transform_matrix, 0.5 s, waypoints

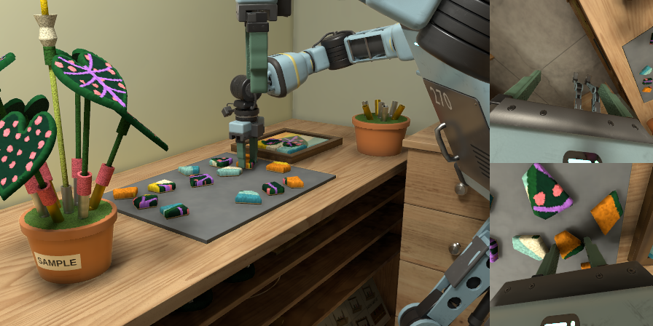R 496 -438 32, -1 0 -100, -59 -81 0, 47. L 512 305 373, -1 -1 -100, 0 -100 1, 110. Base. Camera 553 1019 470, -3 -96 -29, -100 4 -2
right matrix: 0.807 -0.590 -0.006 0.496 -0.590 -0.807 0.001 -0.438 -0.005 0.003 -1.000 0.032; gripper: 0.047
left matrix: 1.000 0.000 -0.005 0.512 0.000 -1.000 -0.005 0.305 -0.005 0.005 -1.000 0.373; gripper: 0.110
base: 0.000 0.000 0.000

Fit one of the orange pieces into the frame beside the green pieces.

right matrix: 0.807 -0.590 -0.005 0.497 -0.590 -0.807 0.001 -0.438 -0.005 0.002 -1.000 0.058; gripper: 0.045
left matrix: 1.000 0.000 -0.001 0.512 0.000 -1.000 -0.001 0.304 -0.001 0.001 -1.000 0.372
